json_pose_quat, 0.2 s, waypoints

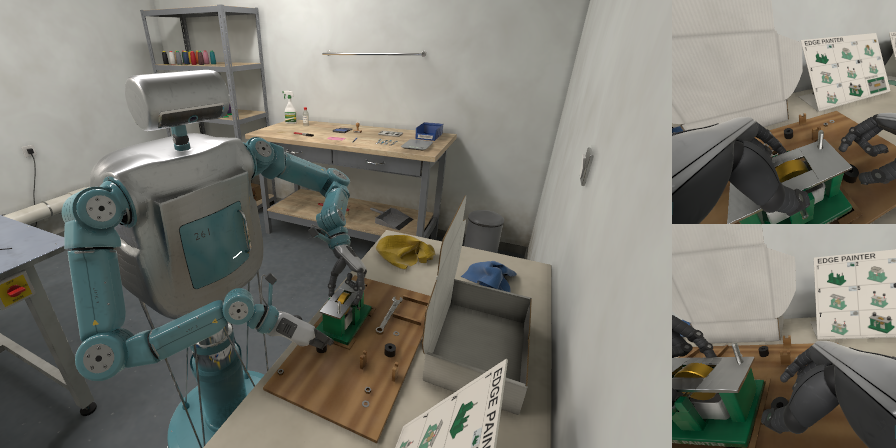R 466 9 59, 9 70 -71, 99 -13 0, 29, tips 15 16 124, 15 77 126, 7 43 74. L 456 133 97, 7 -57 -82, -99 -12 0, 39, tips 15 -9 124, 15 -83 125, 6 -45 63. Base. Camera 907 -539 721, -52 73 -45, 82 57 -2
{"right": {"position": [0.466, 0.009, 0.059], "rotation": [0.252, -0.695, -0.609, -0.287], "gripper": 0.029, "thumb": [0.015, 0.016, 0.124], "index": [0.015, 0.077, 0.126], "middle": [0.007, 0.043, 0.074]}, "left": {"position": [0.456, 0.133, 0.097], "rotation": [0.198, 0.714, -0.633, 0.223], "gripper": 0.039, "thumb": [0.015, -0.009, 0.124], "index": [0.015, -0.083, 0.125], "middle": [0.006, -0.045, 0.063]}, "base": [0.000, 0.000, 0.000]}

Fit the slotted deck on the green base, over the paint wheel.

{"right": {"gripper": 0.028, "thumb": [0.015, 0.016, 0.125], "index": [0.015, 0.077, 0.125]}, "left": {"rotation": [0.197, 0.717, -0.630, 0.224], "gripper": 0.045, "thumb": [0.015, -0.004, 0.124], "index": [0.015, -0.088, 0.125], "middle": [0.006, -0.045, 0.065]}, "base": [0.001, 0.000, 0.001]}
